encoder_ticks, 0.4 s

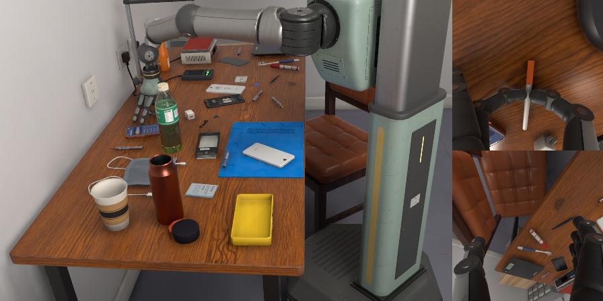R joints 132 57 -117 125 -81 14 75, 471 -289 213, 17 0 -99, 17 98 3, 126, tips 0 -75 145, 23 74 147, 0 74 147, -23 74 147. L joints 94 23 -130 41 -65 30 -142, 686 367 8, 0 1 -100, 24 -97 -1, 2, tips 0 11 129, 23 -96 135, 0 -8 130, -23 -101 130. Torso joints 629. Base. Camera -816 1136 770, 71 -50 -49, -61 -78 -8
3549,2699,715,3466,1127,2209,2896,126,0,-75,145,23,74,147,0,74,147,-23,74,147,3118,2311,564,2519,1307,2392,429,2,0,11,129,23,-96,135,0,-8,130,-23,-101,130,629,0,0,2048

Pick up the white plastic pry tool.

3549,2700,715,3466,1127,2209,2896,126,0,-75,145,23,74,147,0,74,147,-23,74,147,3135,2317,566,2530,1296,2396,427,0,0,7,126,23,-91,138,0,-2,127,-23,-92,138,629,0,0,2048
